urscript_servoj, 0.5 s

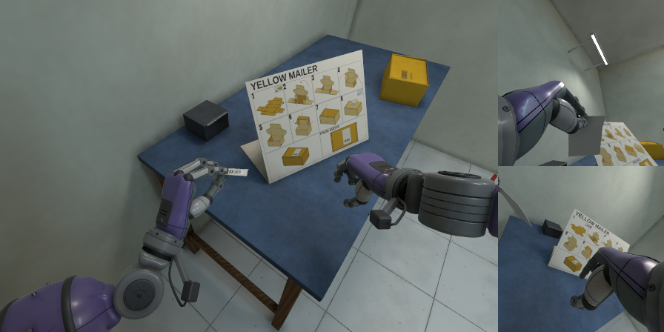R joints 93 73 -102 130 15 -46 80, 451 -201 170, 23 10 -97, 95 20 24, 25, tips 15 20 124, 15 74 126, 6 44 74, -10 41 66. L joints 28 47 -56 121 -96 -44 148, 434 54 240, 75 -62 -24, -43 -18 -88, 0, tips 16 -42 123, 21 -52 125, 4 -51 125, -12 -46 120. Torso joints 481. Base. Head 0 48. Camera 139 0 590, 67 0 -74, 0 -100 0
servoj([1.6245, 1.2722, -1.7885, 2.2775, 0.2562, -0.7956, 1.3932]) # right
rq_move(190) # right
set_thumb([0.015, 0.020, 0.124]) # right
set_index([0.015, 0.074, 0.126]) # right
set_middle([0.006, 0.044, 0.074]) # right
set_ring([-0.010, 0.041, 0.066]) # right
servoj([0.4854, 0.8210, -0.9860, 2.1047, -1.6669, -0.7658, 2.5836]) # left
rq_move(255) # left
set_thumb([0.016, -0.042, 0.123]) # left
set_index([0.021, -0.052, 0.125]) # left
set_middle([0.004, -0.051, 0.125]) # left
set_ring([-0.012, -0.046, 0.120]) # left
set_torso([0.481])
set_base([0.000, 0.000, 0.0000])
set_head([0.0010, 0.8365])

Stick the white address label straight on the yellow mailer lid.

servoj([1.6245, 1.2697, -1.7882, 2.2771, 0.2560, -0.7976, 1.3939]) # right
rq_move(189) # right
servoj([0.4855, 0.8219, -0.9855, 2.1035, -1.6671, -0.7664, 2.5861]) # left
set_thumb([0.015, -0.052, 0.120]) # left
set_index([0.020, -0.045, 0.122]) # left
set_middle([0.004, -0.047, 0.122]) # left
set_base([-0.047, -0.084, 0.1299])
